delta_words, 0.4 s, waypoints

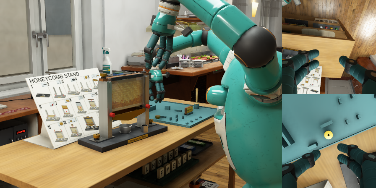R 71 369 1761, 1 100 0, 55 -1 -84, 32, tips 0 -25 145, 12 24 147, -12 24 147. L 38 116 1051, -25 96 12, -52 -3 -85, 38, tips 0 28 146, 12 -27 146, -12 -27 147. Base. Camera 480, 0 19 98, 100 0 0

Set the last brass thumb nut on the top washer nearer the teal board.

R right 18 down 42 away 10 tipaway 1 ccw 10 open 1t500500500i500500500m500499500 L up 1 tipaway 0 open 1t500500500i500500500m500500500 B500500500
